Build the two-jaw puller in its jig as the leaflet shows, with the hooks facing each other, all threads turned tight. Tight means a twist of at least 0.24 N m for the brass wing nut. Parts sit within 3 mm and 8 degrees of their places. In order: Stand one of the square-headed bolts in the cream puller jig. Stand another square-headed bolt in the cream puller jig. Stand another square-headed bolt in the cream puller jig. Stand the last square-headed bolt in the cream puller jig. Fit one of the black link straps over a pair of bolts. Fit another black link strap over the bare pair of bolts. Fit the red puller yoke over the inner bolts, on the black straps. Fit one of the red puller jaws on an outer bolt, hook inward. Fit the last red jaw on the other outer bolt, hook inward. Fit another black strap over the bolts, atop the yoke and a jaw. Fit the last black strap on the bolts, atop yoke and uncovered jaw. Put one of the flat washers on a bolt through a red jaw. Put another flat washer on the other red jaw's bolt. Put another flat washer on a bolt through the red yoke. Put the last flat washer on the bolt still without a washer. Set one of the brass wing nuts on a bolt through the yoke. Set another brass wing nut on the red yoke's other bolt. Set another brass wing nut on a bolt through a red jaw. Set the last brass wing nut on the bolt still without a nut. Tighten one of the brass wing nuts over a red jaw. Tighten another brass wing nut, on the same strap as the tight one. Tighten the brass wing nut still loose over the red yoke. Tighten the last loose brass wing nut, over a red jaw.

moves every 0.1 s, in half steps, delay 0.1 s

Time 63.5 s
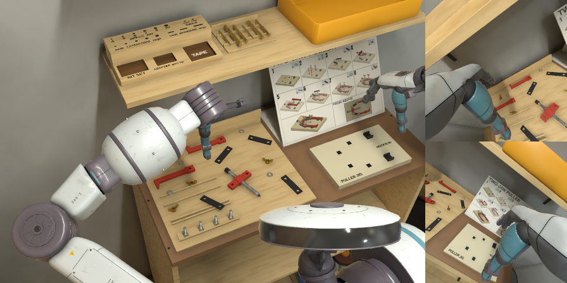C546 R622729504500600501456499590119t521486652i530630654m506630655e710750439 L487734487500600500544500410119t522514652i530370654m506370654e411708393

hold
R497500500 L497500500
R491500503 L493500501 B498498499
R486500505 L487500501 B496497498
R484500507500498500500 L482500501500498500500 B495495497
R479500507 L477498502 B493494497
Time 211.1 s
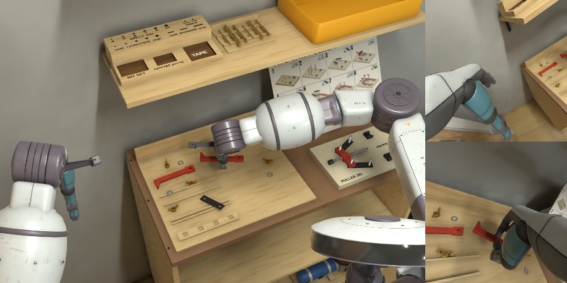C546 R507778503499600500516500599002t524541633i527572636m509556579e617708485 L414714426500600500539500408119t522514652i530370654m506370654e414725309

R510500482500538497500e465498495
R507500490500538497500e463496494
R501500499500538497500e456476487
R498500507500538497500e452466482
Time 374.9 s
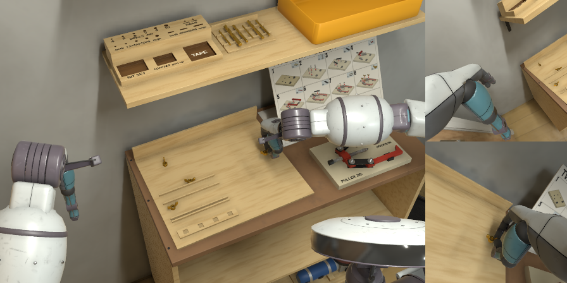C546 R545782517500600501476500597000t524547632i528566635m509554580e667723482 L414714426500600500539500408119t522514652i530370654m506370654e414724308

R513448502e510468493
R547452502501504501500
R585476501501508501500
R606494506501510501500e593508460
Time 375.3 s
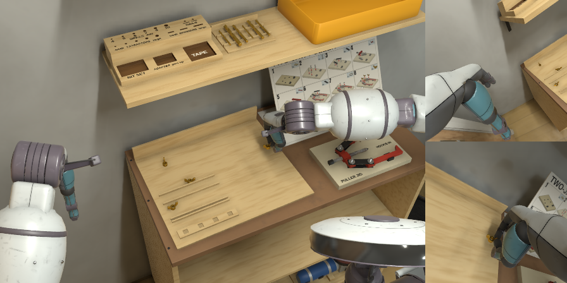C546 R554773517500600501479499598000t524547632i528566635m509556578e676719479 L413714426500600500539500408119t522514652i530370654m506370654e414724308

R610498507503510503500e597512453
R607500505503508500500e596514449
R606500503503508500500e591514445
R606498506503510500500e589518442
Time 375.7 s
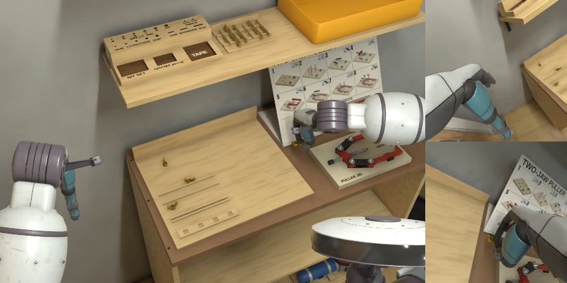C546 R577773518498600504486496599000t524547632i528566635m509556578e697722468 L414714426500600500539500408119t522514652i530370654m506370654e414724308

R609500506503510500500e584520438
R607502505503510500500e583520433
R600500506501510501500e573518435
R575510503501506501500e553518449
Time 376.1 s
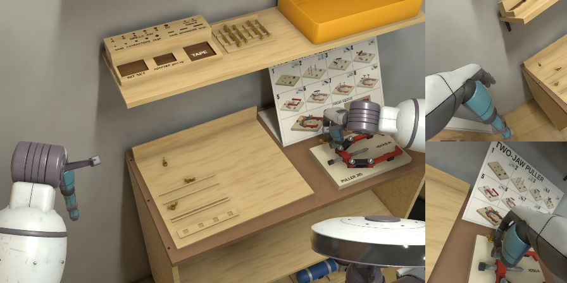C546 R600773520497600506493493600000t524547632i528566635m509556578e714727453 L414714426500600500539500408119t522514652i530370654m506370654e414724308

R547518502501504499500
R521516502
hold
R500500500500500500500
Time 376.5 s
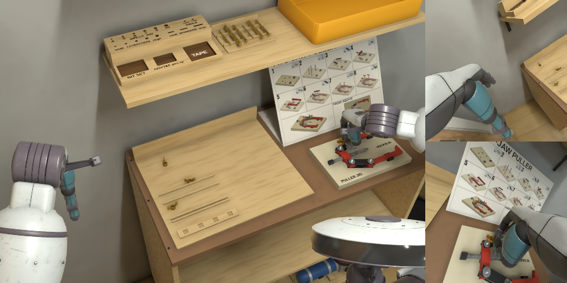C546 R607776520497600507495493600000t524547632i528566635m509556578e719729449 L414714426500600500539500408119t522514652i530370654m506370654e414724308

hold
hold
R500506500
R499514499
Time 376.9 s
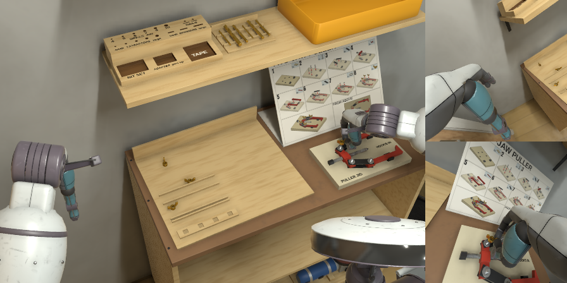C546 R607776520497600507495493600000t524547632i528566635m509556578e719729449 L414714426500600500539500408119t522514652i530370654m506370654e414724308

R499518499
R500516500
hold
hold
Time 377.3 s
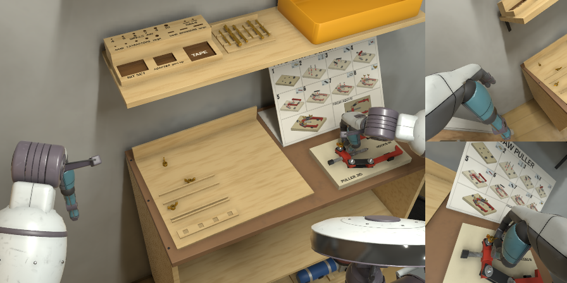C546 R607779520498600507495493600000t524547632i528566635m509556578e719730449 L414714426500600500539500408119t522514652i530370654m506370654e414724308

hold
Rt500502499i500498499
Rt500501500i500499500
Rt500499500i500501500
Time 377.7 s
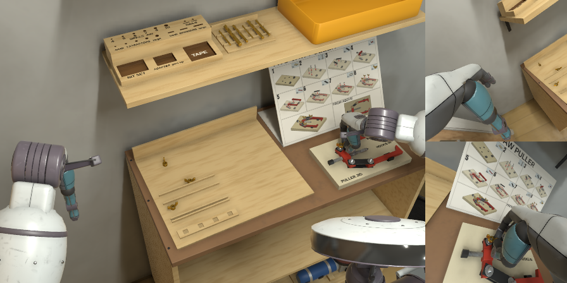C546 R607779520497600507495493600000t524547633i528567635m509556578e719730449 L414714426500600500539500408119t522514652i530370654m506370654e414724308

Rt500499500
Rt500499500i500501500
Rt500499500i500501500
Rt500494500i499506499m500500501
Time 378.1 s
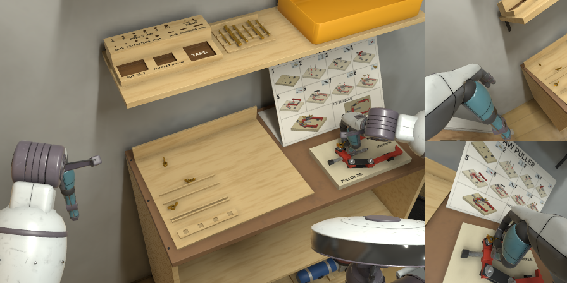C546 R607779520497600507495493600000t524546633i528568635m509556578e719730449 L414714426500600500539500408119t522514652i530370654m506370654e414724308

Rt500493500i499509500m500499506
Rt500495500i499507500m500499507
Rt500499501i499503501m500500507
R500496500m500500507
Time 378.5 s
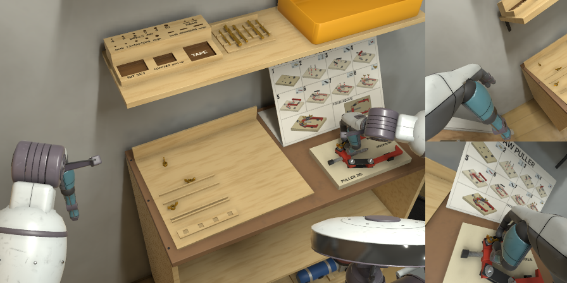C546 R607779520497600507495493600006t524540633i527576635m509555586e719730449 L414714426500600500539500408119t522514652i530370654m506370654e414724308

R500486500m500500506
R500476500m500499506
R500470500m500500502
R500476500m500499502
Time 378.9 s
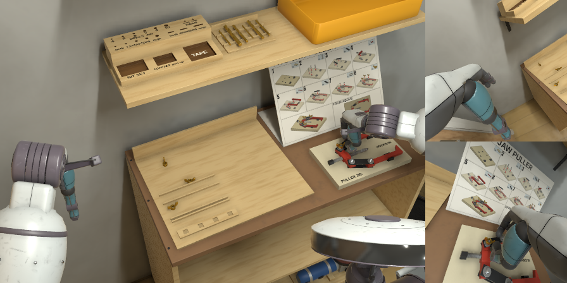C546 R607774520497600507495493600005t524540634i526576635m509555592e719729449 L414714426500600500539500408119t522514652i530370654m506370654e414724308

R500488500m500500501
hold
hold
R473498495
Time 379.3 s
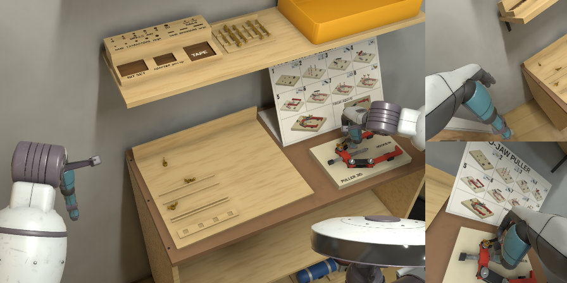C546 R606773520497600507495493600005t524540634i526576635m509554593e719729449 L414714426500600500539500408119t522514652i530370654m506370654e414724308

R445494489500498500500e464482535
R420496483499496499500e447478551
R404498482499496499500e431474561
R397502480499496499500
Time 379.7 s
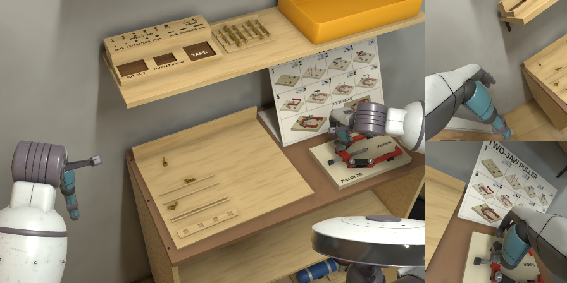C546 R591772517497600506493493600005t524540634i526576635m509555593e708724459 L414714426500600500539500408119t522514652i530370654m506370654e414724308

R396500479499496499500
R396502479497496500500e410478559
R397498480497496500500
R396498479499494499500
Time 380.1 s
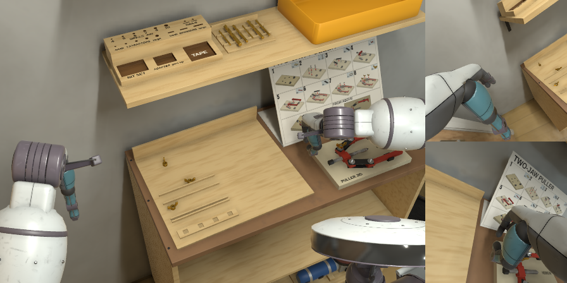C546 R569772512498600505490495599005t524540634i526576635m509555593e688720472 L414714426500600500539500408119t522514652i530370654m506370654e414724308

R396500479e403484547
R396500479500496500500e406484541
R396498479499496501500e400484535
R396500479497494500500e399488531
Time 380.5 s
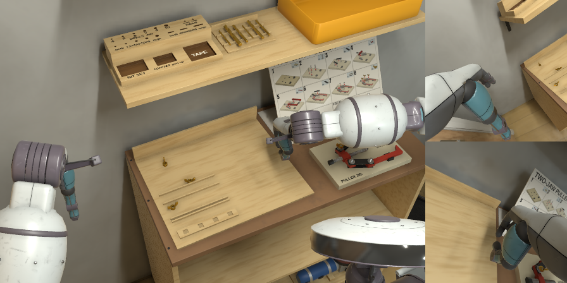C546 R543772507499600503486497599005t524540634i526576635m509555593e667717482 L414714426500600500539500408119t522514652i530370654m506370654e414724308

R397500480e401492527
R397500480500496500500e399496522
R396498479500496500500e399492517
R397500477499494501500e399494511
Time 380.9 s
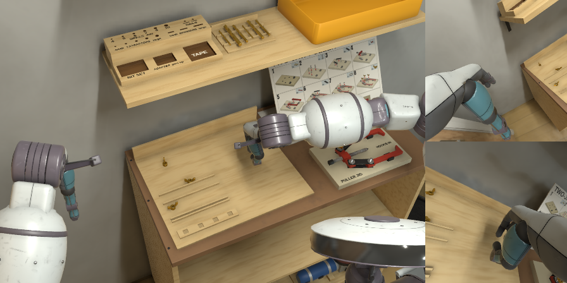C546 R521772502500600502483498598005t524540634i526576635m509555593e644715486 L414714426500600500539500408119t522514652i530370654m506370654e414724308

R397502477e402498508
R397502480499496501500e400500503
R397500480499496499500e401498498
R399500479499494499500e402502494
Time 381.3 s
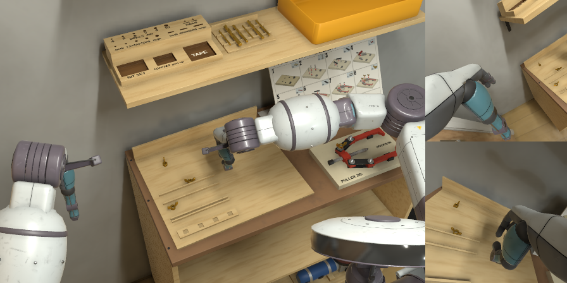C546 R499772497500600500480500598005t524540634i526576635m509555593e622714487 L414714426500600500539500408119t522514652i530370654m506370654e414724308

R406504480e411506492
R437520486e441510493
R470536492501498501500e473514498
R494528500e496512501
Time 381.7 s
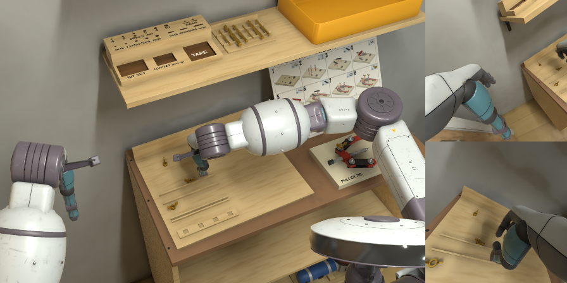C546 R487776495501600500478500597005t524540634i526576635m509555593e607716486 L413714426500600500539500408119t522514652i530370654m506370654e414724308

R501512501e501508501
hold
hold
R490518496500508500500
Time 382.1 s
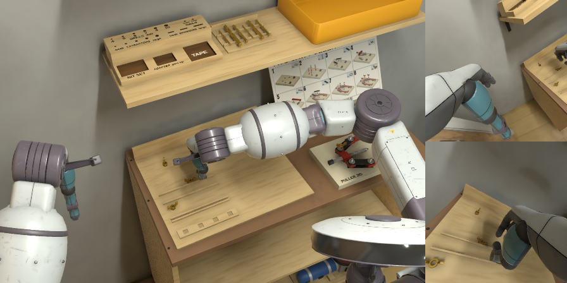C546 R487778495500600500477500597005t524540634i526576635m509555593e608717486 L414714426500600500539500408119t522514652i530370654m506370654e414724308

R483538494500516500500
R483546494500514500500
R492540497500508500500
R497530497
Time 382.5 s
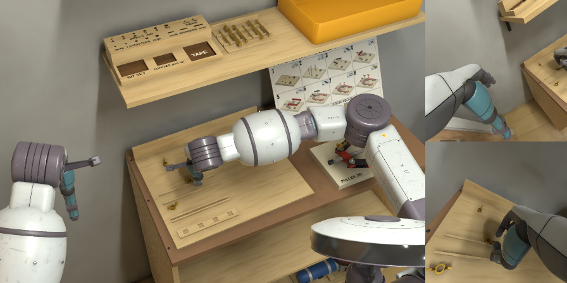C546 R484786494500600500486500599005t524540634i526576635m509555593e602722485 L413714426500600500539500408119t522514652i530370654m506370654e414724308

R501520499e497504500
R500510500
hold
R500502500
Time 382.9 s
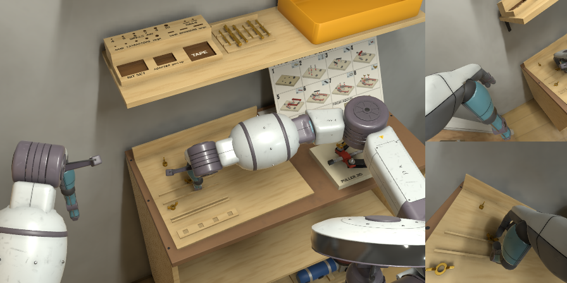C546 R484789494500600500487500599005t524540634i526576635m509555593e601723485 L414714426500600500539500408119t522514652i530370654m506370654e414724308

hold
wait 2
Rt500504500i500497500
Rt500505500i500495500
Rt500505500
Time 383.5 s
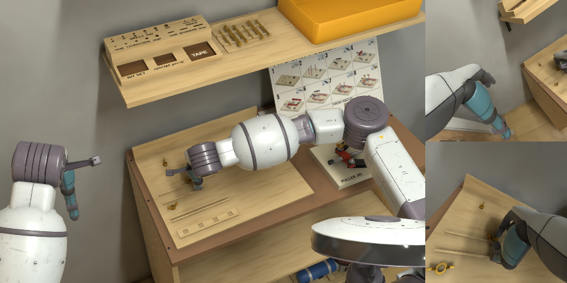C546 R484789494500600500486500599002t524542634i527574636m509555593e601723485 L414714426500600500539500408119t522514652i530370654m506370654e414724308

Rt501499499i501495500
Ri501495500
Ri501495500
Rt500501499i500500499
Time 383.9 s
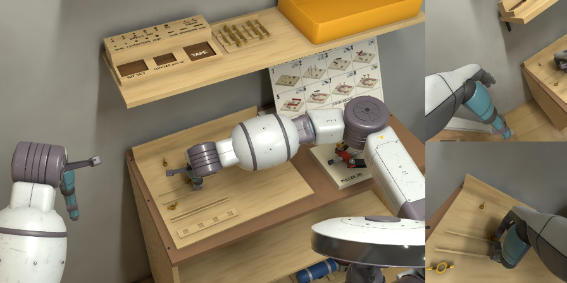C546 R484789494500600500487500599000t524542633i528568636m509555593e602723485 L414714426500600500539500408119t522514652i530370654m506370654e414724308

Rt500504499i500499499m500500498
Rt500506498i500498498m500499496
Rt501507498i501496498
Rt501507497i501496498m500500496
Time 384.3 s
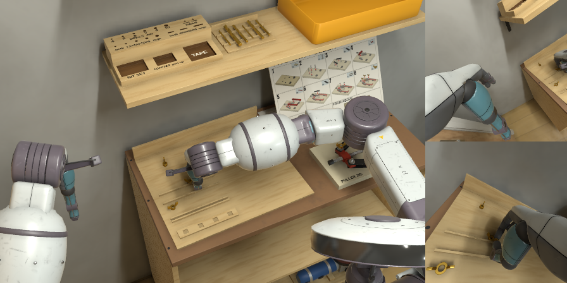C546 R484789493500600500486500599000t524543633i528566634m509554590e601723485 L414714426500600500539500408119t522514652i530370654m506370654e414724308

Rm500500496
R500496503i500497499m500500496
R500492503m500500496
R500484503m500500496
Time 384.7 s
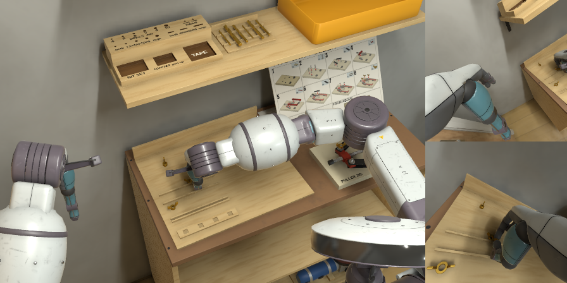C546 R484788494500600500486500599000t524545632i528566634m509554585e602722485 L414714426500600500539500408119t522514652i530370654m506370654e414724308

R500478500t500504499m500500496
R499472499t500502500i500499500m500500496
R500470500t500501500m500501499
R500476500m500501501
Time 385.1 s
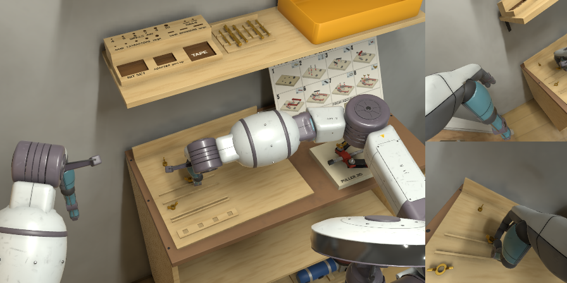C546 R484783494500600500487500599000t524546633i528566635m509554580e602720485 L414714426500600500539500408119t522514652i530370654m506370654e414724308

Ri500498499m500501502
Rm500500502
hold
hold
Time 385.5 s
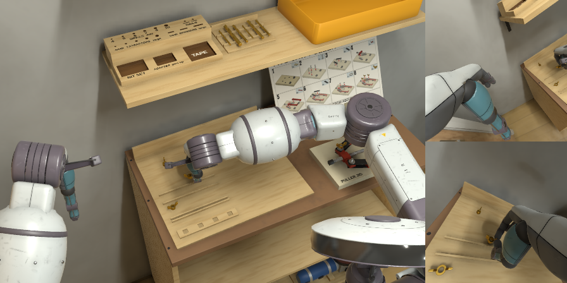C546 R484781494500600500487500599000t524546633i528566635m509555583e602720485 L414714426500600500539500408119t522514652i530370654m506370654e414724308

R503472500e503478497
R511448500
R545452504501502501500t501502500m500500501
R582478507e582488513
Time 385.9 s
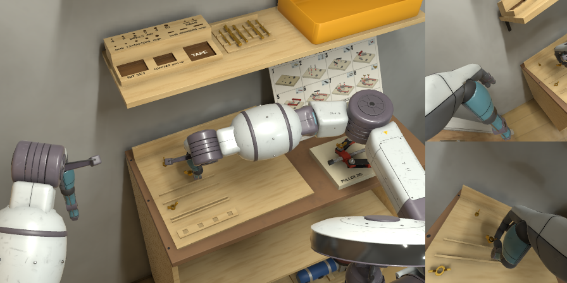C546 R486775494500600500487500599000t524546633i528566635m509555583e606715485 L414714426500600500539500408119t522514652i530370654m506370654e414724308

R603492512501502501500e602492513
R607498510i501497498m500500499e605496510
R606500509500502500500t501503499m500500498e605500504
R606500509i501496498m500501497e602500499
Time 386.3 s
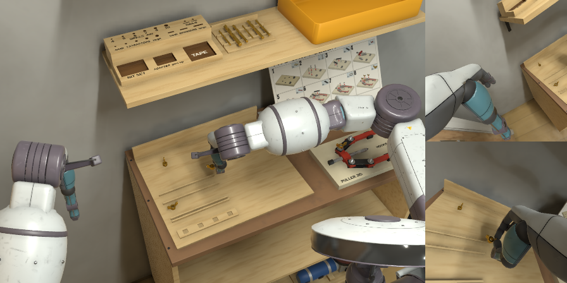C546 R511773496498600502488498599000t524546633i528566634m509555583e629714487 L414714426500600500539500408119t522514652i530370654m506370654e414724308

R605500510501502499500t501504498m500501497e603500495
R607502510i501495498e608506490
R607502510500502500500m500500498e605510485
R605500510500504500500t501505499e604510480
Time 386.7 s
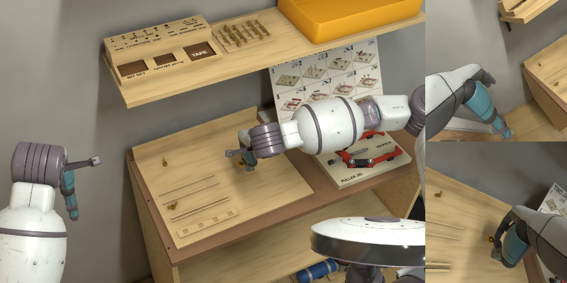C546 R530773498498600503489496599000t524546633i528565634m509556580e652715485 L414714426500600500539500408119t522514652i530370654m506370654e414724308

R606500509e605506473
R606500509501502499500e605508468
R606500509e605512462
R605500510500502500500e603514456
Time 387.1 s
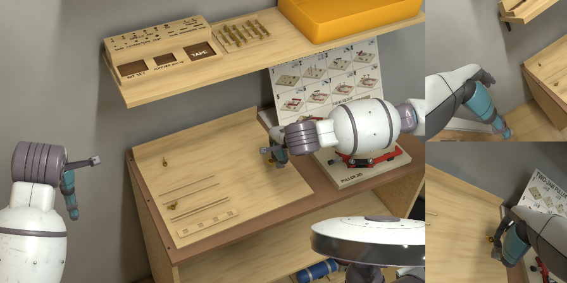C546 R553773500498600505491495599000t524547633i529565635m509556579e676718478 L414714426500600500539500408119t522514652i530370654m506370654e414724308

R605498510500502500500t501504498e607514449
R605500510500502500500e604518444
R606500509500502500500e603518437
R605502507501502501500
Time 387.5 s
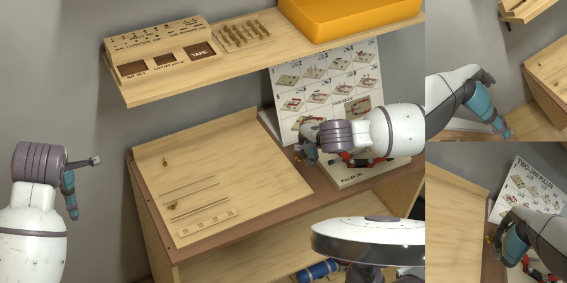C546 R579773502497600505492495600000t524547633i529565635m509556579e698721466 L414714426500600500539500408119t522514652i530370654m506370654e414724308

R605500510503504500500
R605502510
R603500509
R597502509500502500500
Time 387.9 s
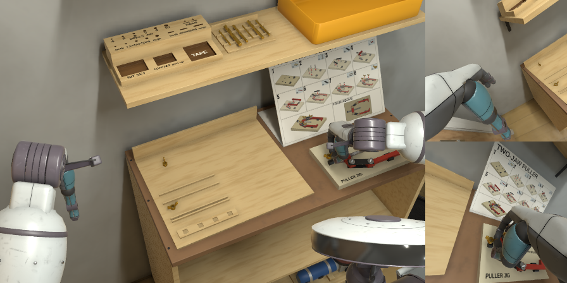C546 R599773504497600507494493600000t524547633i529565635m509556579e718728449 L414714426500600500539500408119t522514652i530370654m506370654e414724308

R576508507
R548516504
R521514502
Rt502503499i500497498
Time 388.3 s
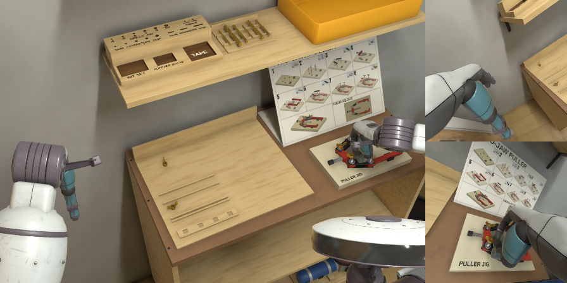C546 R613776505497600507495493600000t524547633i529565635m509556579e727732439 L414714426500600500539500408119t522514652i530370654m506370654e414724308

Rt501501500i499498499m500500501
Rm500500503
R500500500501500501500t501502499i500498499m500499503
R500504500501500504500m500499503
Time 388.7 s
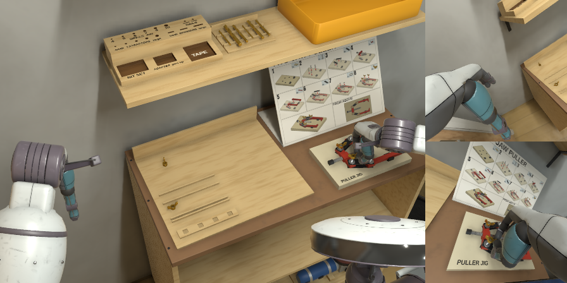C546 R613776506497600507495493600000t524546634i528565635m509555581e727732439 L414714426500600500539500408119t522514652i530370654m506370654e414724308

R499510499500500506500
R499514499
R500514500501500501500
hold
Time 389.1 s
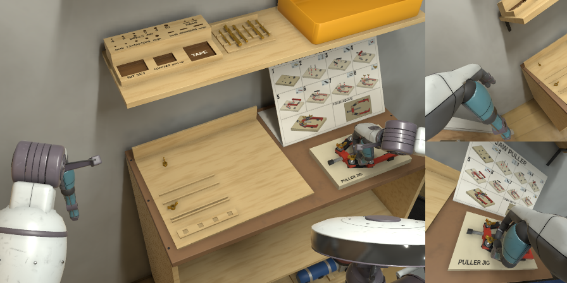C546 R613778505494600507495492600000t524546633i528565635m509555583e728733438 L414714426500600500539500408119t522514652i530370654m506370654e414724308

hold
hold
Rt500501499i500499499
Rt499500500i500499500
Rt500499500i500501500
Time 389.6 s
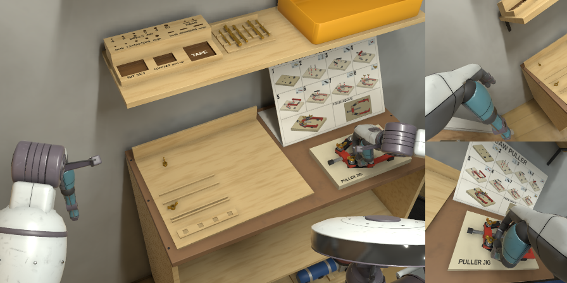C546 R613779505494600508495492600000t524545633i528566635m509555583e728733438 L414714426500600500539500408119t522514652i530370654m506370654e414724308

hold
Rt501499500i500502500
Rt501498500
Rt500495500i499505500
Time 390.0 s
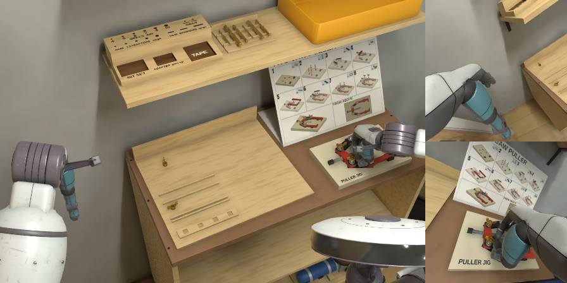C546 R613779505494600508495492600000t524544634i528567635m509555583e728733438 L414714426500600500539500408119t522514652i530370654m506370654e414724308

Rt500494500i499509500m500500505
Rt500497500m500500507
Rm500500507
Rt500501500m500500505
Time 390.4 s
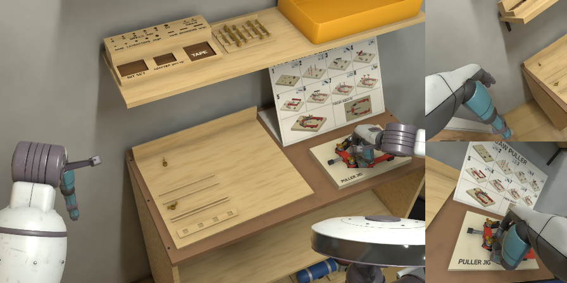C546 R613779505494600508495492600006t524539634i527576635m509554588e728733438 L414714426500600500539500408119t522514652i530370654m506370654e414724308

hold
R500496500m500500502
R500488500
R500480500
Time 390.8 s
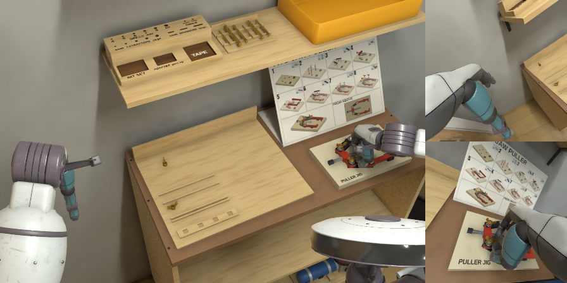C546 R613778505494600508495492600005t524540634i527576635m509554592e728732438 L414714426500600500539500408119t522514652i530370654m506370654e414724308

R500474500
R500478500
R500488500
hold
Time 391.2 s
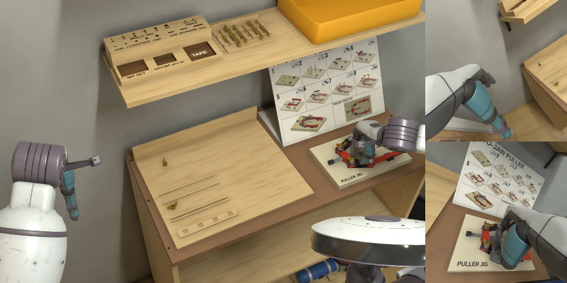C546 R613773505494600508495492600005t524540634i527577635m509554592e727732438 L414714426500600500539500408119t522514652i530370654m506370654e414724308

R500500500
hold
R486498500500502500500e488488514 Le501500499
R459496498500508500500
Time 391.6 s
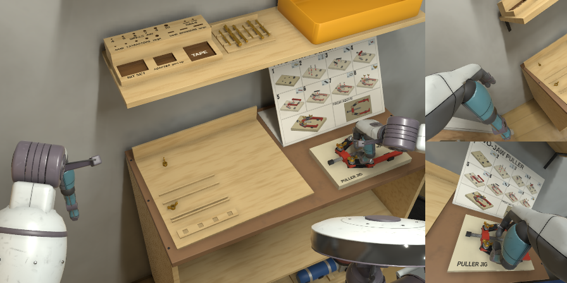C546 R612773505494600508496492600005t524540634i527577635m509554592e727731439 L414714426500600500539500408119t522514652i530370654m506370654e414724308

R429494496499512499500
R405498494499516499500
R393500495499520499500e395462604
R388500494499520499500e380462603
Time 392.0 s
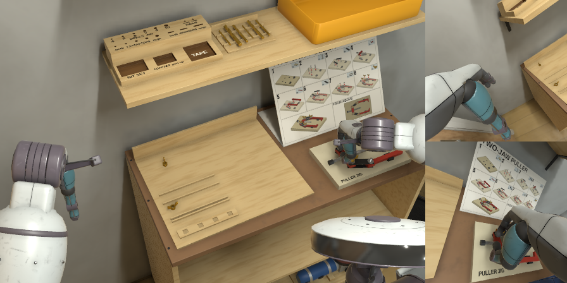C546 R594773504495600507507493599005t524540634i527577635m509554592e709724458 L414714426500600500539500408119t522514652i530370654m506370654e414724308

R390500493497520497500e374466594
R390500493497520497500e367468584
R390500493499518499500e366472571
R390498493499518499500
